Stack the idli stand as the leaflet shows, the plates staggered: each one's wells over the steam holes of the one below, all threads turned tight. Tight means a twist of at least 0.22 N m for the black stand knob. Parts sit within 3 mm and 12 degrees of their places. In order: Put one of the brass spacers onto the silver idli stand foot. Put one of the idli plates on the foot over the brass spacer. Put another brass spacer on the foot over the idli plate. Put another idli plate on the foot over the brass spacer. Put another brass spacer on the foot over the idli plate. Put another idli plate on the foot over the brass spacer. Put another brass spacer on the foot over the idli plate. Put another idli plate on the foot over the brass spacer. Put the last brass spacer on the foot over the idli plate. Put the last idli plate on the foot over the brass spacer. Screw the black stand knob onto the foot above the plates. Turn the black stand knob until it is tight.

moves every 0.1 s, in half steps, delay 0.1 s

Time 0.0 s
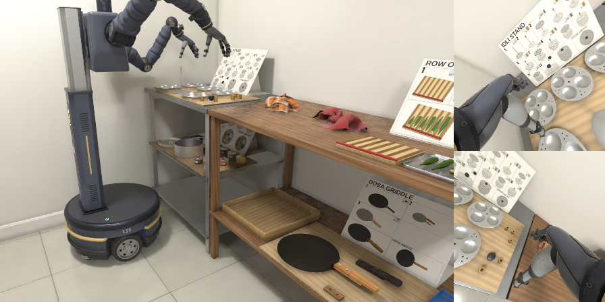C519 R488521667500600500585500552096t515488623i521606624m504606625r487607622l472604602e434458582 L443529787500600500415500448096t515512623i521394624m504394625r487393622l472396602e373544782

hold
R500494500 L500494500
R500482500e500482500 L500482500e500482500
R500466500e500464500 L500466500e498466499
R498454499e500456500 L498454499e500456500
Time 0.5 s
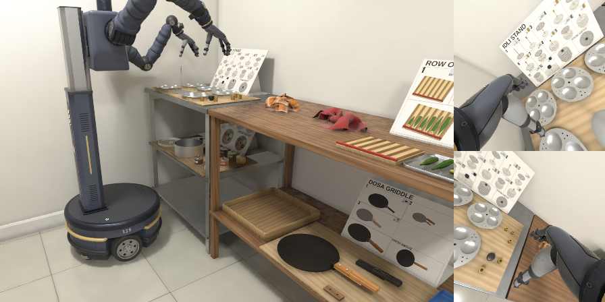C519 R489518667500600500585500552096t515488623i521606624m504606625r487607622l472604602e434457582 L443526787500600500415500448096t515512623i521394624m504394625r487393622l472396602e373542782

R498446499e498456499 L498448499e504452501
R500450500e498456499 L500450500e504454501
R500458500e500458500 L500458500e500458500
R500460500e500458500 L500460500e500460500
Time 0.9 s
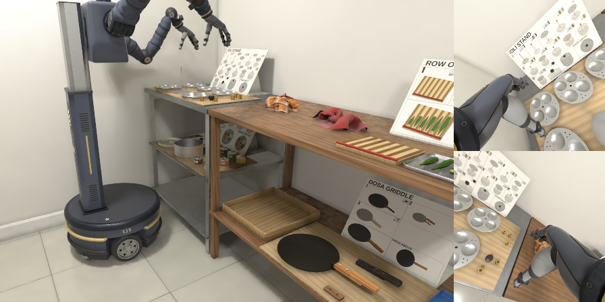C519 R488507667500600500585500552096t515488623i521606624m504606625r487607622l472604602e434447581 L443516787500600500415500448096t515512623i521394624m504394625r487393622l472396602e374531782

R500462500e502460501 L500462500e498462499
R500472500e504462501 L500470500e494468498
R499486502 Le494482498
hold
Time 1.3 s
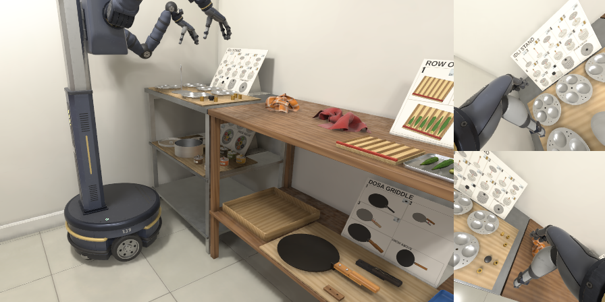C519 R488500667500600500585500552096t515488623i521606624m504606625r487607622l472604602e434438582 L443508787500600500415500448096t515512623i521394624m504394625r487393622l472396602e374523782

hold
hold
hold
hold
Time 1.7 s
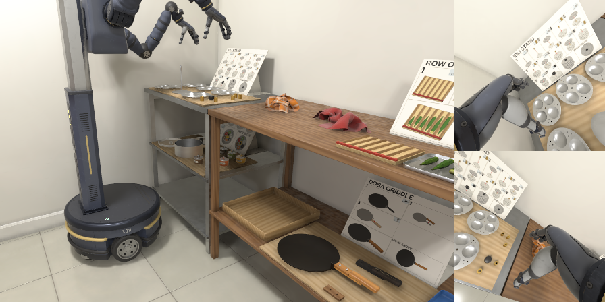C519 R489500667500600500585500552096t515488623i521606624m504606625r487607622l472604602e434437582 L443509787500600500415500448096t515512623i521394624m504394625r487393622l472396602e373523781

L501500496
L509508487503498499500
L522520470505496498500e503506493
R501500498 L534530451508494497500e504508489
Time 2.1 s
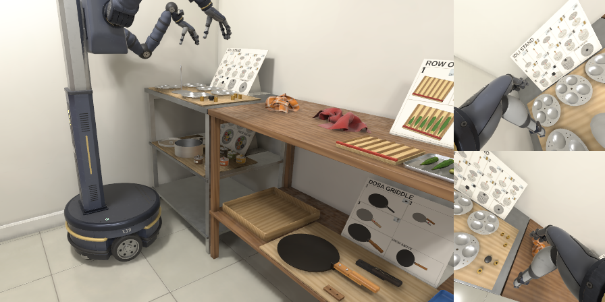C519 R488500667500600500585500552096t515488623i521606624m504606625r487607622l472604602e434437582 L444510785500600501415501447096t515512623i521394624m504394625r487393622l472396602e373523781

L540538436511492494500e506510483
L542546420512494492500e508514479
L542552409511496487500e509516478
L538556401510500485500e507518475
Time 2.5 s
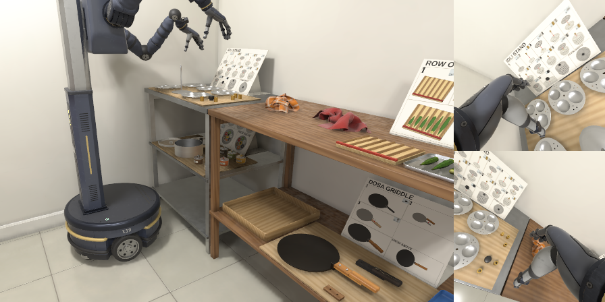C519 R489500667500600500585500552096t515488623i521606624m504606625r487607622l472604602e434437582 L453519769505599510418510443096t515512623i521394624m504394625r487393622l472396602e375525777

L531556396509502482500e505516476
L522552397507506481500e503514475
L513548404505508482500e502514479
L506542417503508486500e503512482
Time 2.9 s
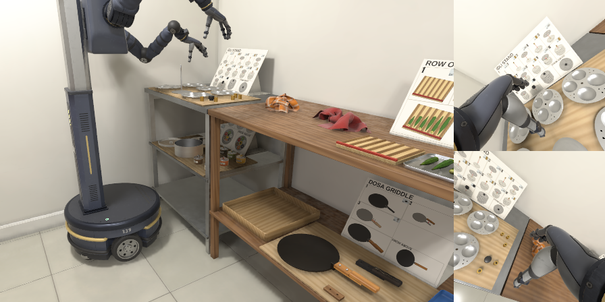C519 R489500667500600500585500552096t515488623i521606624m504606625r487607622l472604602e434437582 L460531747519597516419525447096t515512623i521394624m504394625r487393622l472396602e376529772

L503530437502508490500e503510486
L500518461498506493500e501506492
L498508482e499502497
L500502496
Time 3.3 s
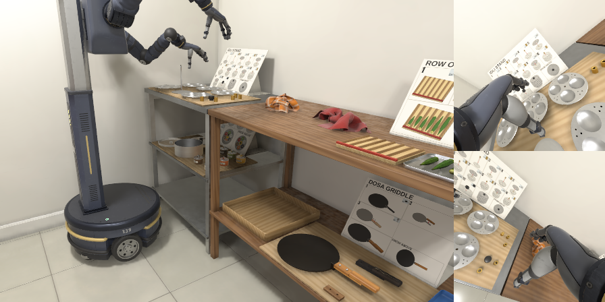C519 R489500667500600500585500552096t515488623i521606624m504606625r487607622l472604602e434437582 L461537735526595516419531451096t515512623i521394624m504394625r487393622l472396602e377531769

L500500500500500500500
hold
hold
B500500498
B500500492
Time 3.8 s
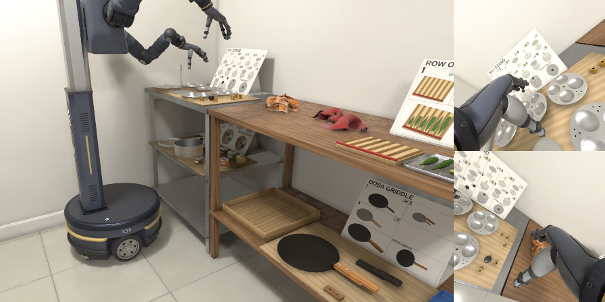C519 R489500667500600500585500552096t515488623i521606624m504606625r487607622l472604602e434437582 L461537735526595516419531451096t515512623i521394624m504394625r487393622l472396602e377531769

B500500483
B500500475
R500500496 B500500468
B500500460
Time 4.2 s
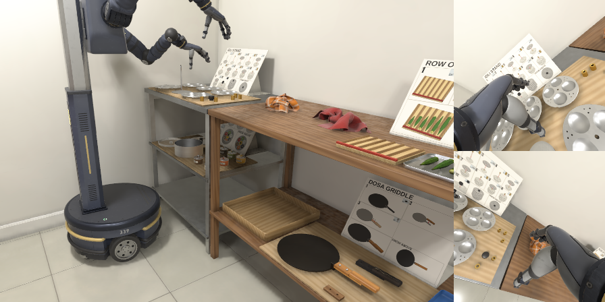C519 R488500659500600500588500547096t515488623i521606624m504606625r487607622l472604602e430437577 L465537728527595514416531455096t515512623i521394624m504394625r487393622l472396602e381531767

L499500497 B500500453
B500500447
L501500498 B500500441
R499500497 B500500436
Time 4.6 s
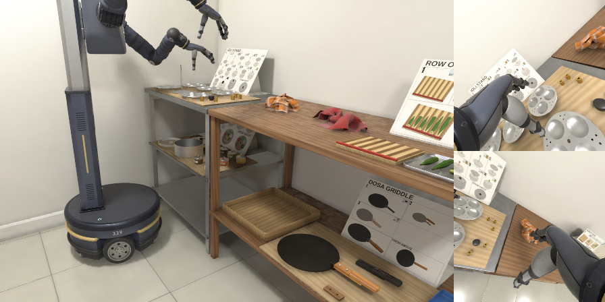C519 R484500636500600500594500533096t515488623i521606624m504606625r487607622l472604602e416437566 L471537708529595510410531468096t515512623i521394624m504394625r487393622l472396602e394531760

B500500431
B500500427
L498498499 B500500424
B500500421
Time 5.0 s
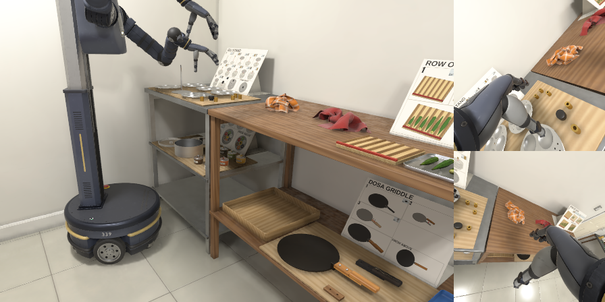C519 R473500606500600500599500512096t515488623i521606624m504606625r487607622l472604602e391438552 L476537679530595504405531489096t515512623i521394624m504394625r487393622l472396602e411531747

B500500419
B500500419
B500500419
B500500419
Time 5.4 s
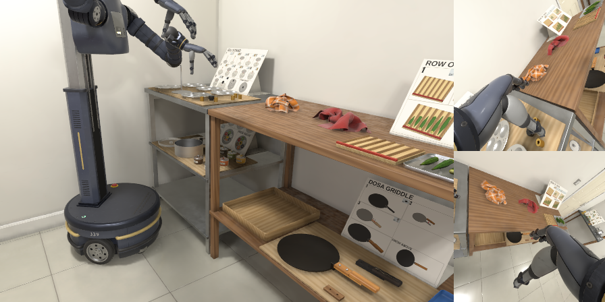C519 R452500575500600500599500487096t515488623i521606624m504606625r487607622l472604602e360438543 L473537645530595496406531512096t515512623i521394624m504394625r487393622l472396602e427531728

B500500420
B500500423
B500500427
B500500431
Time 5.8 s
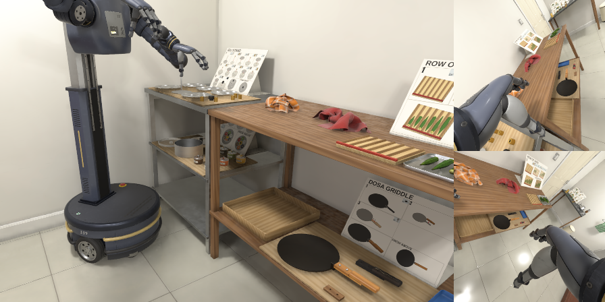C519 R425500551500600500593500464096t515488623i521606624m504606625r487607622l472604602e328438543 L463537614529595489411531535096t515512623i521394624m504394625r487393622l472396602e438531705

B500500435
B500500440
B500500446
B500500453
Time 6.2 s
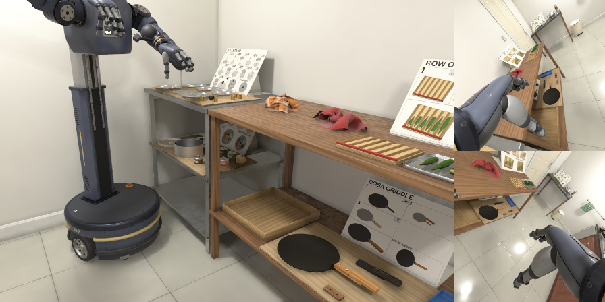C519 R400500537500600500584500446096t515488623i521606624m504606625r487607622l472604602e302438548 L449537592526595484420531551096t515512623i521394624m504394625r487393622l472396602e442531685

B500500459
L501500503 B500500467
R503498503 B500500475
B500500482
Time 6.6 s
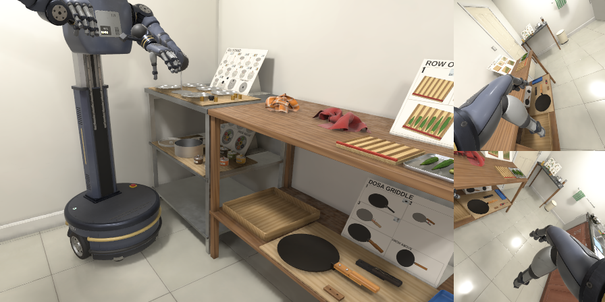C519 R383500531500600500577500437096t515488623i521606624m504606625r487607622l472604602e286438554 L438537580524595481426531560096t515512623i521394624m504394625r487393622l472396602e443531672

R504500501 L503500503 B500500490
B503500497
B513500500
B527500501
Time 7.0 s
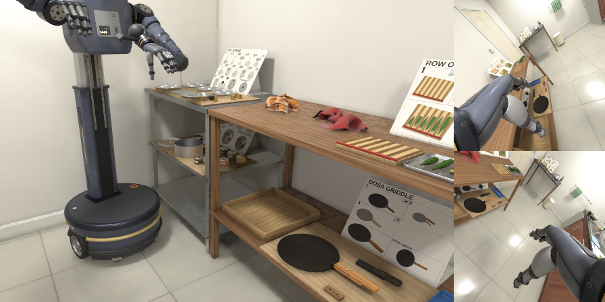C519 R380500530501600500576500435096t515488623i521606624m504606625r487607622l472604602e283437556 L437537577523595480428531562096t515512623i521394624m504394625r487393622l472396602e443531668

B540500501
B550500500
B556500500
B556500500
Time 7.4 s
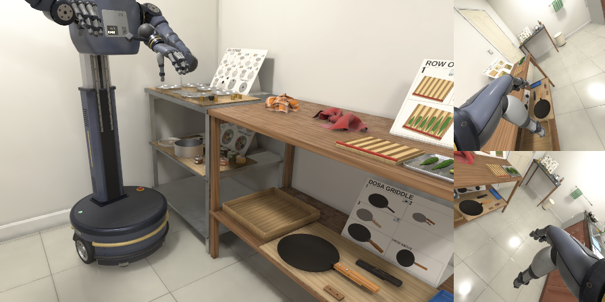C519 R395500518500600500576500435096t515488623i521606624m504606625r487607622l472604602e295437545 L451537564523595480428531562096t515512623i521394624m504394625r487393622l472396602e456531657

B552500500
B544500499
B532500499
B517500500
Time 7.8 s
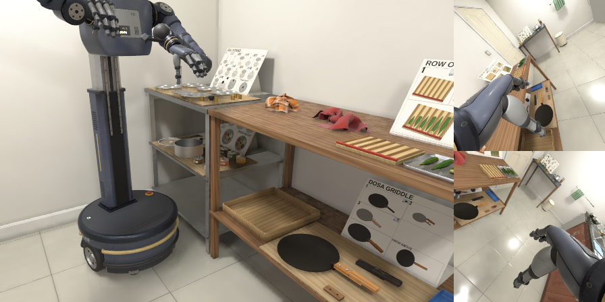C519 R412500503500600500576500435096t515488623i521606624m504606625r487607622l472604602e312437530 L468537550523595480428530562096t515512623i521394624m504394625r487393622l472396602e473531642

hold
B500500500
B501500500
B502500500
